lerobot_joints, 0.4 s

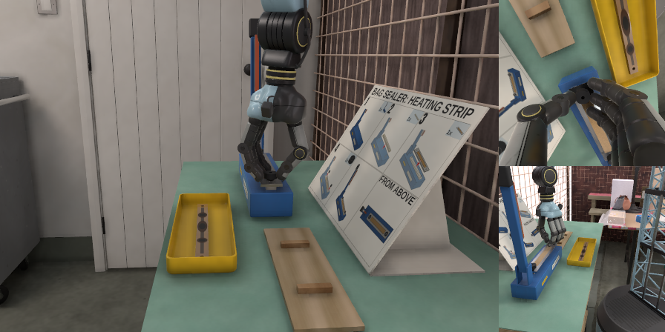R joints 21 61 9 111 -26 12 -105, 608 -114 860, -3 5 -100, -42 91 6, 23, tips 0 -22 175, 30 19 177, 0 24 178, -30 20 177. Torso joints 733. Camera -19 -658 1094, 69 67 -27, 70 -71 2
{"j1.pos": 20.9, "j2.pos": 60.6, "j3.pos": 9.2, "j4.pos": 110.8, "j5.pos": -26.1, "j6.pos": 12.5, "j7.pos": -105.4, "grip.pos": 15, "thumb_x.pos": 0.0, "thumb_y.pos": -22.0, "thumb_z.pos": 175.2, "index_x.pos": 30.3, "index_y.pos": 18.6, "index_z.pos": 177.3, "middle_x.pos": 0.0, "middle_y.pos": 24.2, "middle_z.pos": 178.0, "ring_x.pos": -30.3, "ring_y.pos": 20.4, "ring_z.pos": 177.1, "t1.pos": 733.3}

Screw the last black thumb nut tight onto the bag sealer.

{"j1.pos": 17.2, "j2.pos": 59.9, "j3.pos": 4.4, "j4.pos": 113.0, "j5.pos": -3.7, "j6.pos": 6.6, "j7.pos": -76.3, "grip.pos": 5, "thumb_x.pos": 0.0, "thumb_y.pos": -16.2, "thumb_z.pos": 174.2, "index_x.pos": 30.3, "index_y.pos": 17.6, "index_z.pos": 177.3, "middle_x.pos": 0.0, "middle_y.pos": 18.1, "middle_z.pos": 176.4, "ring_x.pos": -30.3, "ring_y.pos": 19.4, "ring_z.pos": 177.1, "t1.pos": 733.1}
